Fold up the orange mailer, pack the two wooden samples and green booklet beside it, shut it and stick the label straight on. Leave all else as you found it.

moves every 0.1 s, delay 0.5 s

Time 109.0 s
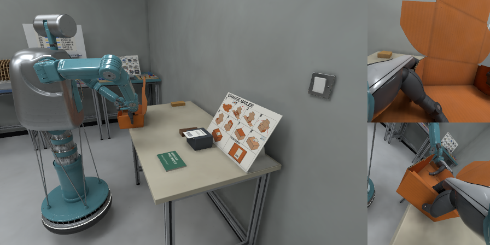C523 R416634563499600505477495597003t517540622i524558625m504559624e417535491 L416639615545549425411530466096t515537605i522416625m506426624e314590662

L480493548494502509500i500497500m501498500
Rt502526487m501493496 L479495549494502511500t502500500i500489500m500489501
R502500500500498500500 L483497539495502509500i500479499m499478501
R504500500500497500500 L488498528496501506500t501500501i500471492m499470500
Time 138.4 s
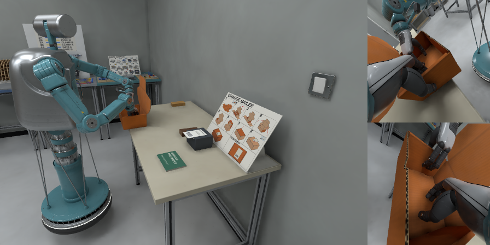C523 R414641580501600500525500597042t515520624i521577625m504577625e377608495 L400634614500600501461499592018t516466623i520433625m504432625e332569668

L502500499500500500500
L503500496506500502500t502477489i499516494m500507497
L503499496505500502500
L502500497
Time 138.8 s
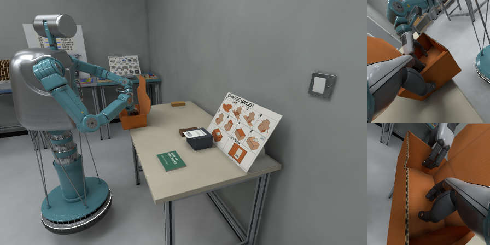C523 R414641580501600500525500597042t515519624i521576625m504577625e377608495 L399634615504600492461509592010t516462622i521437624m504436624e328571669

L502500498t503476488m500506498
hold
hold
L501500498494500498500
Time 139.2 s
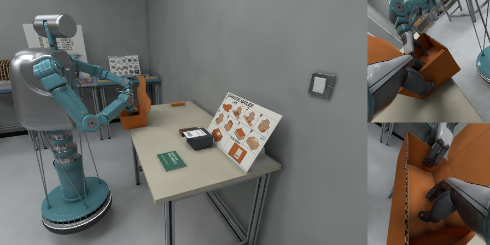C523 R414641580501600500525500597042t515519624i520576625m504577625e377608494 L399635615502600495461505592004t516460621i522441624m504440623e329570669

L501499499488500495500
L501500498493500497500
L502502496504501502500
L503503495512501505500
L503504495513500505500
L502504497506500502500
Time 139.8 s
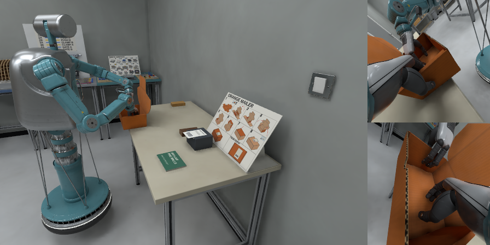C523 R414641580501600500525500597042t515519624i521576625m504577625e377608494 L399635615504599490461510591004t516460621i522441624m504440624e327572669

L501503498497500499500
L501503499494500498500
hold
hold
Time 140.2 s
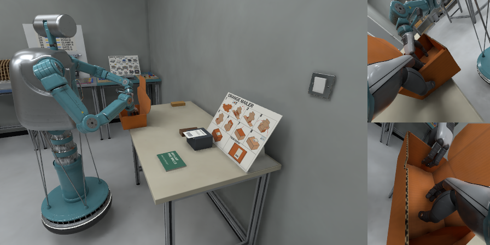C523 R414641580501600500525500597042t515519624i520576625m504577625e377608494 L399635615501600499461501592004t517459621i522441624m504440623e331569669

L501501498492500497500
L501499499487500495500
L501500498495500498500
L502502496507500503500t502477489m501507497
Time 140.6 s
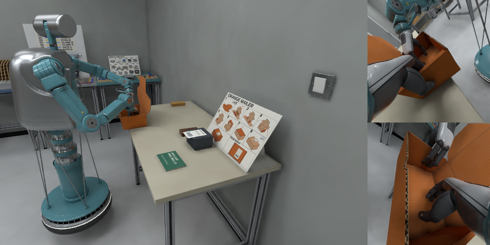C523 R414641580501600500525500597042t515519624i520576625m504577625e377608494 L399635615502600496461505592004t517459621i522441624m504440623e330570669

L503503495513501505500
L503504495512501505500
L502504497504500502500
L501503499496500498500
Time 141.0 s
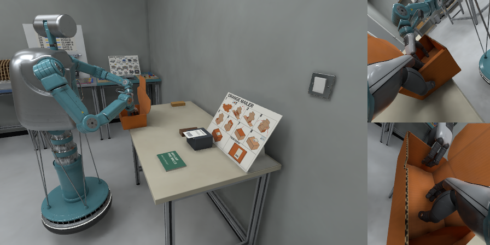C523 R414641580501600500525500597042t515519624i520576625m504576625e377608494 L399635615506599487461514591004t517459621i522441624m504440624e326572669

L501503500494500497500
L501503499497500499500
hold
hold
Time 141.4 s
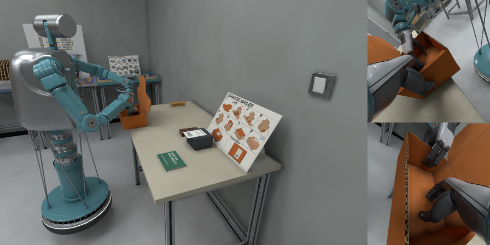C523 R414641580501600500525500597042t515519624i520576625m504577625e377608494 L399635615500600501461499592004t517460622i522442624m505441623e331569669

L501501499492500497500
L500499500487500495500
L501500498495500498500
L502502496507500503500
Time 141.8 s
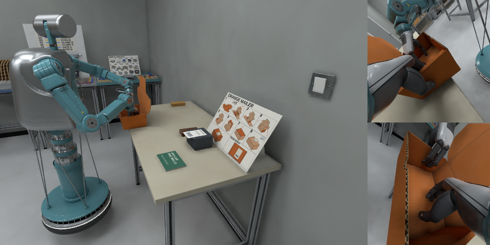C523 R414641579501600500525500597042t515519624i520576625m504577625e377608494 L399635615502600495461505592004t517460622i522442624m505441624e329570669

L503503495513500506500e519486497
L503504496512501505500
L502504497504501501500
L501503499496500498500
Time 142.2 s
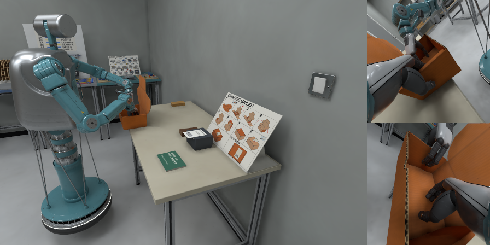C523 R414641580501600500525500597042t515519624i520576625m504576625e377608494 L399635615506599486461516591004t516459621i522441624m505440624e326572669

L501503499494500498500
L501503499497500499500
hold
hold
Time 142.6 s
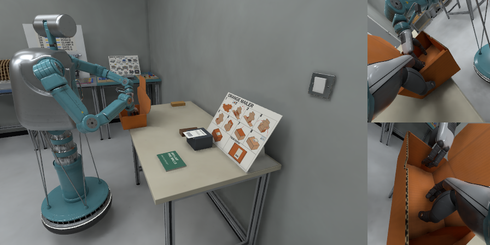C523 R414641579501600500525500597042t515519624i520576625m504577625e377608494 L399635615500600501461499592004t517460622i522442624m505441624e332568669

R498498497t500507500i500497500m500495500
R500485498t501515498i500491499m500492499
R510467503499500501500t502523495i500486498m500490498 Lm500507496
R519454508500501500500t500495501i501501501m500501501 L502503499
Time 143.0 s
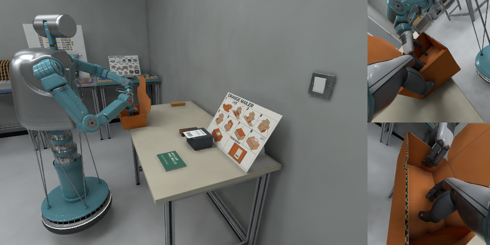C523 R414641579501600500525500597042t515519624i520576625m504577625e377608494 L399635615502600495461505592004t517460622i522442624m505441624e330569669

R524450511500501500500m500504501 L508503501
R523454511 L514503504500501500500
R514472507i500502500 L511503504
R504491503 L505503502
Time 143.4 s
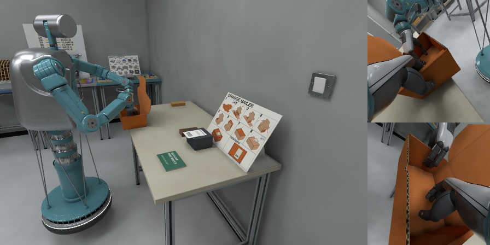C523 R414637579500600498525502597026t516529623i520570624m504571625e379607496 L400635615502600495461505592004t517460622i522441624m505441624e330569669

hold
hold
L501500500
hold
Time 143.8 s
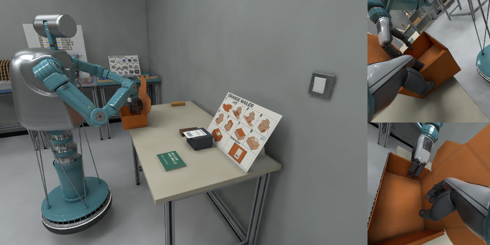C523 R423618583500600499526501597036t515522625i521573626m504573625e389600504 L403635616502600495461505592004t516459622i522441624m505440623e333569668

L500501500
R500500500
hold
R500500500
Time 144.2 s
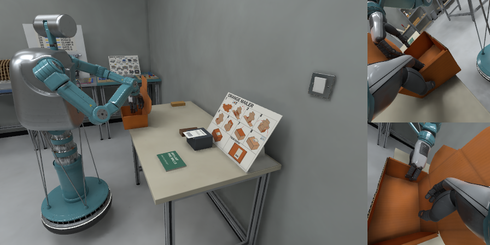C523 R423617583500600498526502597037t515521625i521573625m504573625e389600504 L403635616502600495461505592004t516459622i522441624m505440623e333569668

R497497503500497500500 L505501501
R494492507500493500500 L510502503500501500500
R492490510500491500500 L514502504
R491490511500491500500 L515503505500501500500
R485493513500488501500 L516503506
R477495516501483501500 L517502507500501500500t504477489i498515494m500509496
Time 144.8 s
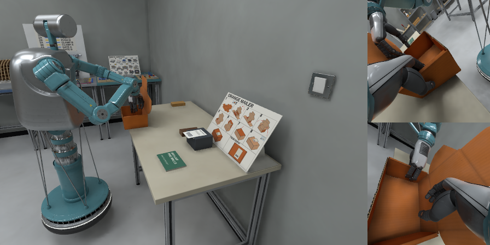C523 R423617584500600498524502597037t515521625i521573625m504573625e389600504 L404635616502600495461505592004t516459622i522441624m505440623e333569667

R472497518501481500500 L513502505
R471497519501481500500
R472498523501481500500 L501503501
R473500527500483500500
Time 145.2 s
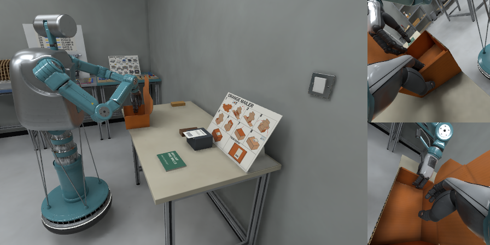C523 R418613588500600498510502600037t515521625i521573625m504573625e391597508 L410635618502600495463506593004t516459621i522441624m505439623e338570664

R482503529500489500500e501490521
R491506528e504488517
R498505519e504491509
hold
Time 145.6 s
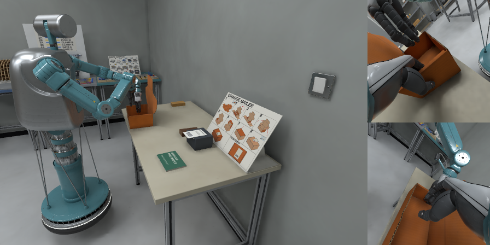C523 R406611597500600500482500598037t515521625i521573625m504573625e391595515 L413635619502600495464506593004t516459621i520441624m505439623e340570662

hold
hold
R501501500
Lt504480490i500515494
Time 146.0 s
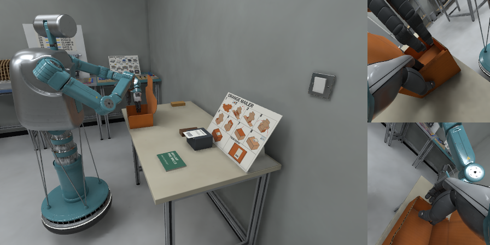C523 R401613607500600499472501596037t515521625i521573625m504573625e392591522 L413635619502600495464506593004t516459621i520441624m505439623e340570662

R500504499 Lt503482492i500513495m500508496
R500507499500501500500 Lt503484493i500512496
R500509498500503500500 Lt502485494i499511496m500507497
R500510498 Li499510496
R500512499500502500500 Lt502486494
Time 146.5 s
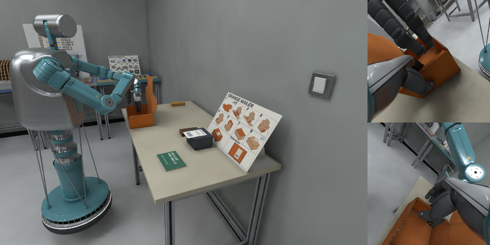C523 R401613607500600500473500596037t515521625i521573625m504573625e392591522 L413635619502600495464506593004t516459621i521441624m505439623e340570662

R501514500 L500504501m500506497
R501514500 L500505501t502487495i499509497
R501515500 L500506501
R501516499
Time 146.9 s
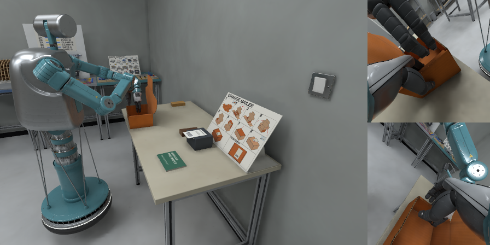C523 R401616607500600500475500597037t515521625i521573625m504573625e390593520 L413635619502600495464506593004t516459622i521441624m504439623e340570662

Ri500503501m500502501 Li500509497
R501515497497500500500i500504502m500503501 L501506501
Ri500505502m500504501
hold
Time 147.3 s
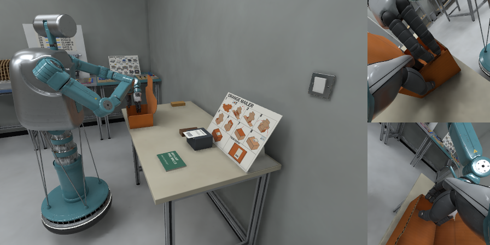C523 R401619607500600502476498597036t515521625i521571624m504572625e389594520 L413635619502600495464506593005t516459622i521440624m504439623e340570662

Ri500506502m500504502
Ri500506502
Ri500507502m501504501
Rm501504501
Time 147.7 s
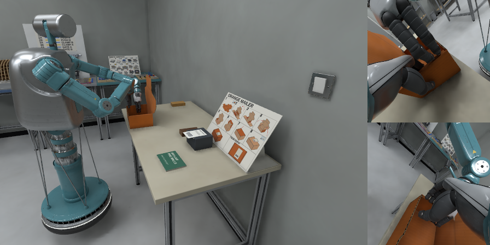C523 R401620607500600503476497597035t515521625i521570624m504571625e389595519 L413635619502600495464506593005t516459621i521440624m504439623e340571662

R501514498i500507502 Lt502489496i499508497
R501507498 Lt501495498i500504499m500503499
R502497498m500503501 Lt500500499i500499500m500499500
R507487490 Lt500501500
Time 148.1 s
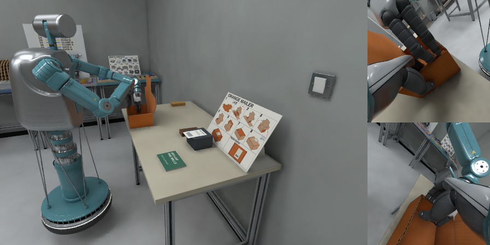C523 R401620607499600503476497597036t515521625i521571625m504572625e389595519 L413635619502600495464506593005t516459622i521440624m504439623e340571662

R514477479497501499500m499498500 Lt500501500i500498500m500498500
R521479467496502499500i500497499m499497499 L499496500t500502500i500498500m500498500
R526489460495502499500i500495499 L500487500t500504500i500496500m500496500
R529496457495502500500i500496499 L501477500t499514502i500490501m500490501
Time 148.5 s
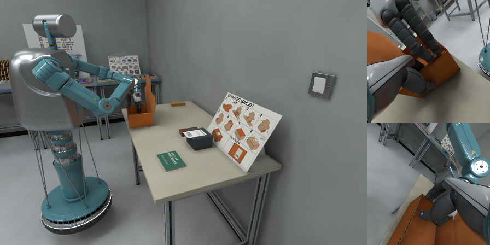C523 R401619607499600501476499597040t515521625i521576627m505576626e390594519 L413635619502600495464506593006t516460622i521440624m504439623e340571662

R529497456496503500500 L500469500t499517503i500489501m500489502
R529497455496503499500 L500464501t499514502
R528498455496502499500 L500463500t500508501i500496500
R529498456496502499500 L500468500t500504500i500498500
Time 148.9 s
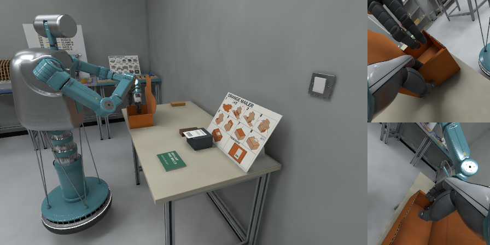C523 R407612597501600497478503598040t515520625i521576626m504574626e395592512 L413635619502600495464505593011t516462622i521437624m504436624e340570663

R528498457496502499500 L500476500
R522502466496502500500 L500486500
R514509479
R507510491
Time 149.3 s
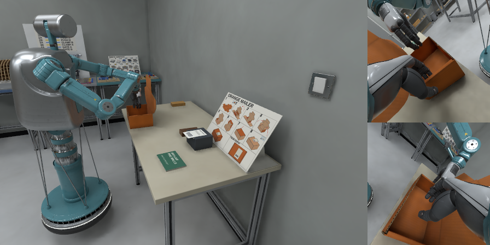C523 R421610575502600491482509598038t515520625i521573626m504574625e399590499 L413620620502600495463505593039t515479624i521426625m504425625e339563666

hold
hold
hold
hold
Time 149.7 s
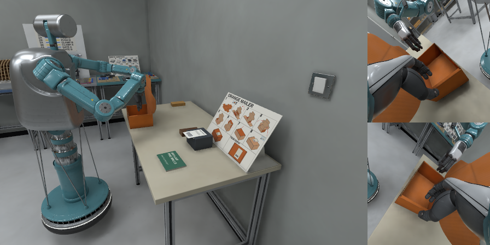C523 R430611561502599487484513598038t515520625i521573626m504574625e401588490 L413613620502600495464505593041t515481624i521425625m504425625e339560667

R499508500
R499515500
R500518500
R500515500
R500513500
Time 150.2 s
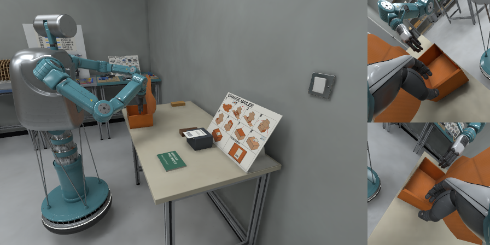C523 R431613560502599486484514598038t515520625i521573626m504574625e401589490 L413613620502600495464506593041t515481624i521425625m504425625e339560667

R500513499
R500514499
R500513498498500500500m500503501
Ri500504501
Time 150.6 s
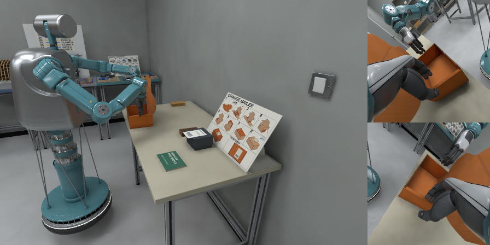C523 R431618561502599487484513598038t515520625i521573626m504573625e399591489 L413613620502600495464506593041t515481624i521425625m504425625e339560667

Ri500506501m500506502
Rm501506503
Ri500507502m501507503
Ri500507502m500507503
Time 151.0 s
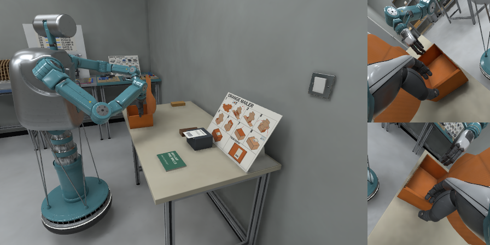C523 R431619561502599489484511598034t515520625i521570624m504570624e398591489 L413613620502600495464506593041t515481624i521425625m504425625e339560667

R499505497i500508502m500508504 L500500501500498500500
R500495497m500508503 L497500502500494500500
R498484492499501500500i500507501 L493500504500489500500
R495473483503504499500i500499500e498500485 L489500506500484500500
R494476476506508498500i500496499m500497499 L487499507500481499500
R494490473507513499500m500495499 L487499507500481499500
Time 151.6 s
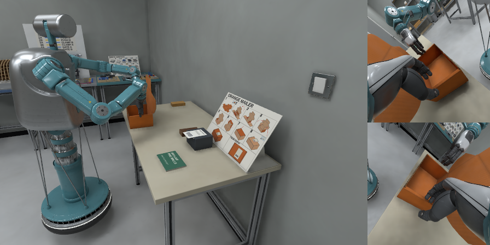C523 R431619561503599489485512598037t515521625i521572625m504572625e398591489 L413613620502600495463506593041t515481624i521425625m504425625e339560667

R495500476506517500500i500497499 L489500506499483500500
R496503482505518500500m500498499 L491500505499486500500
R497502486504519500500 L494500503500491500500
R498502488503519500500 L497500501500496500500
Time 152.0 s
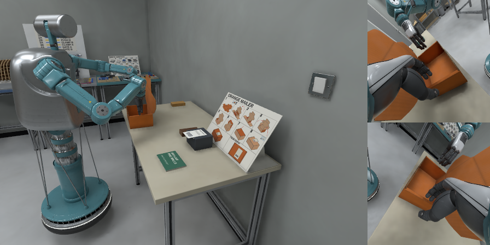C523 R429610555503600492491508599041t515520625i521576626m504578627e397592483 L409613622503600496444506583041t515481624i521425625m504425625e331559672

R498502490502519500500e482512494 L500500500
R498502491502519499500e479517503
R498501492502519499500e474523514
R498501492502519499500e470526526
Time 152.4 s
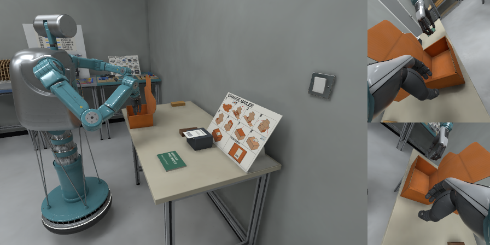C523 R428611548503600499513501599038t515520625i521573625m504573626e389596472 L405613624505600496429506570041t515481624i521425625m504425625e324557676

R498502492502519500500e467526533
R498502492502520500500e468523535
R498502492502520499500e469518535
R498502492501519499500e471514535
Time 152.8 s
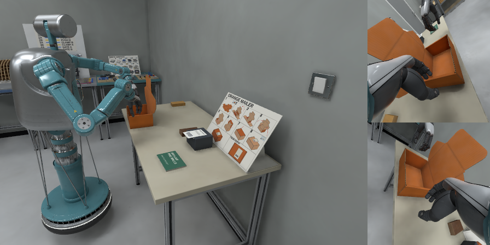C523 R427611543504600502543496590038t515520625i521573625m504573625e380603472 L405612624505600496428506569041t515481624i521425625m504425625e324557676

R498501493501516500500e476509529
R499500495501511500500e485504517
Re494501506
hold
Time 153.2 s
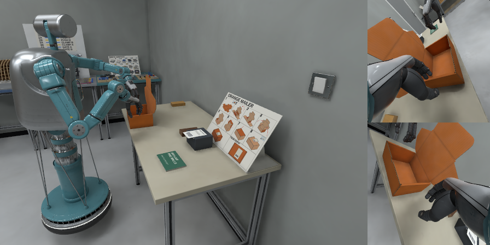C523 R426612540505600505564493577038t515520625i521573625m504573625e367612486 L405613624505600496428506569041t515481624i521425625m504425625e324557676

hold
hold
L500499498499500499500
L500497493497501498500
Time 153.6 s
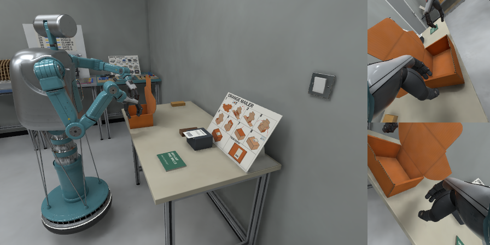C523 R426612537506600506578492562038t515520625i521573625m504573625e360615494 L405612624505600496428506569041t515481624i521425625m504425625e324557676

L501492487493503496500e499500501
L502487480489504493500e498500501
L502482475486504491500e496501501
R500500500 L503475473483503488500e494502501
L505469472481502486500e494504501
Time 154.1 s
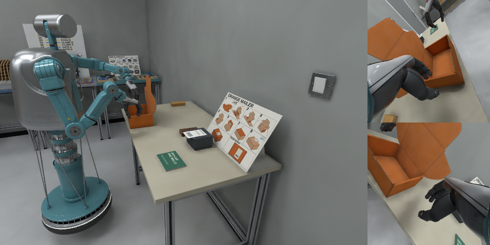C523 R426612537506600505578492562038t515520625i521573625m504573625e360615494 L405612623506600495428508569041t515481624i521425625m504425625e323557676

L507465475479499484500e492504502
L510461481479495483500e492504502
L512460489479489484500e491504502
L514462498481484486500e490505501
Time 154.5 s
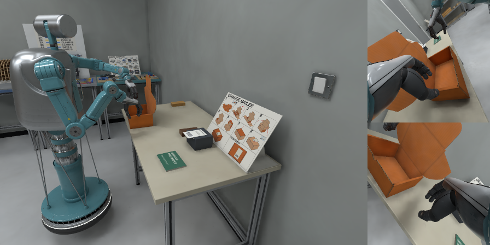C523 R426612537506600505578492562038t515520625i521573625m504573625e360615494 L407604612518595474435531569041t515481624i521425625m504425625e322557676

L515468509483480489500e489506501
L515476519486477493500e489506501
L512489527490474498500e490505501
L508504532495472505500e489504502
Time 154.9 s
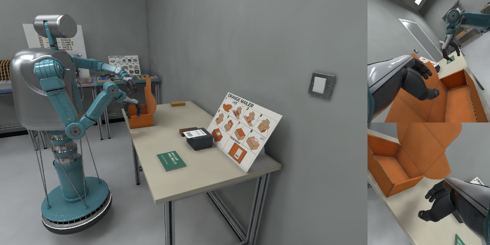C523 R426612537506600505578492562038t515520625i521573625m504573625e360615494 L411590604538580453441560555042t515481624i521425625m504425625e319559677

L501516534499473511500e489504501
L493528533502476516500e490503501
L485536530505479521500e490502501
L477540525507483524500e492502501
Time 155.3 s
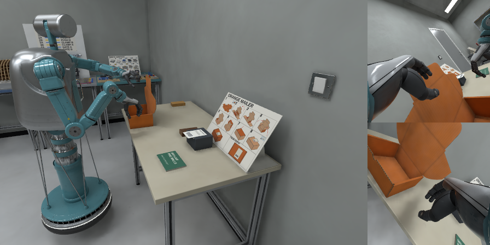C523 R426612537506600505578492562038t515520625i521573625m504573625e360615494 L418577609562562452439577521042t515481624i521425625m504425625e314560678

L470541518508488525500e492501501
L465540513508493526500e493501501
L464534509507496525500e494500501
L465528506507498522500e496500500
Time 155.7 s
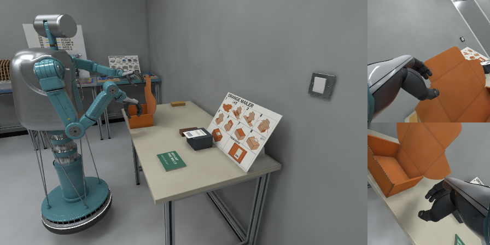C523 R426612537506600505578492562038t515520625i521573625m504573625e360615494 L416588625561576479421561493042t515481624i521425625m504425625e310561678

L469521503506500519500e497499500
L475515501504501515500e498500500
L484510501502501510500
L492505501501501505500
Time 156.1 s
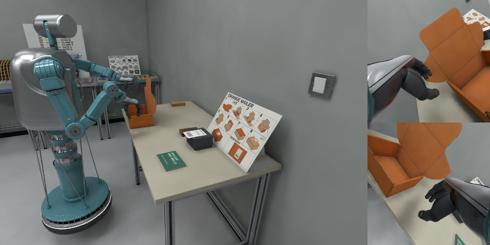C523 R426612537506600505578492562038t515520625i521573625m504573625e360615494 L403603631535593493407534487042t515481624i521425625m504425625e306562679

hold
hold
hold
hold
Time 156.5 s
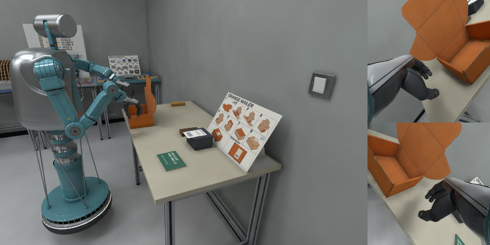C523 R426612537506600505578492562038t515520625i521573625m504573625e360615494 L389612633510599501401510489042t515481624i521425625m504425625e305562679

hold
L500500499
hold
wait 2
B499501497
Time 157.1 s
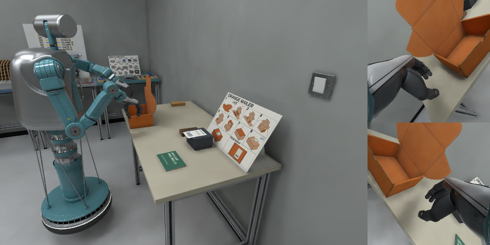C523 R426612537506600505578492562038t515520625i521573625m504573625e360615494 L388612633509600501401509490042t515481624i521425625m504425625e305562679

B494503486
B488507471
B482511456
B477515444
L500500500 B474517436
B473518432
B473518433
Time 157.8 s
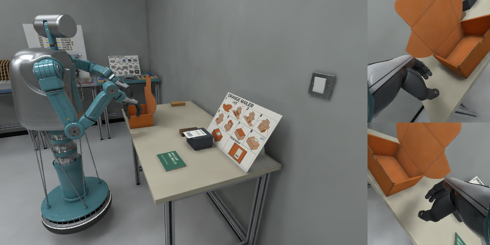C523 R423612532506600505581492559038t515520625i521573625m504573625e355615492 L390612630509600501401509494042t515481624i521425625m504425625e308562679

B475517438
B479514447
B484511459
B490507474
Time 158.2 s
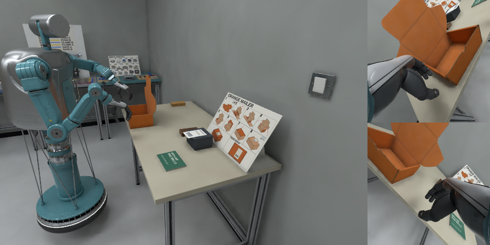C523 R408612516507600504589492545038t515520625i521573625m504573625e331615486 L391612617509600499401509510042t515481624i521425625m504425625e321562679

B496503488
B500505492
B501514483
B501525469
